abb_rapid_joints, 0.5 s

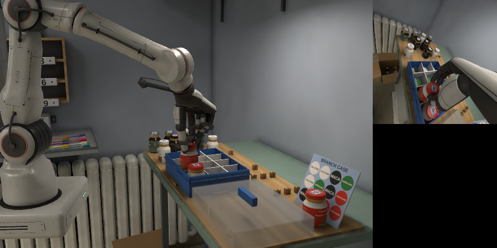R joints 6 1 114 24 66 -106, 536 85 146, -1 0 -100, 48 88 -1, 39, tips 22 37 176, 33 98 178, 9 97 178, -14 60 79, -31 59 72. Torso joints 469. Base. Camera 492 -1003 446, 3 98 -21, 100 -3 -1
MoveAbsJ [5.5,1.4,114.4,23.6,65.9,-106.5], vmax, fine, tool0;
g_MoveTo 39.0;
Set_thumb [21.6,37.3,176.1];
Set_index [33.4,98.4,177.6];
Set_middle [8.7,96.7,177.7];
Set_ring [-14.4,60.1,79.4];
Set_little [-31.1,59.5,72.1];
Set_torso [468.5];
Set_base [0.0,0.0,0.0];

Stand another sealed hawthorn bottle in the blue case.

MoveAbsJ [5.5,4.3,118.1,28.9,60.0,-110.3], vmax, fine, tool0;
g_MoveTo 24.4;
Set_thumb [21.8,52.3,173.1];
Set_index [32.6,90.3,176.0];
Set_middle [8.2,88.2,174.9];
Set_ring [-14.5,60.8,79.2];
Set_little [-30.5,59.4,72.1];
Set_base [-0.1,0.0,0.0];
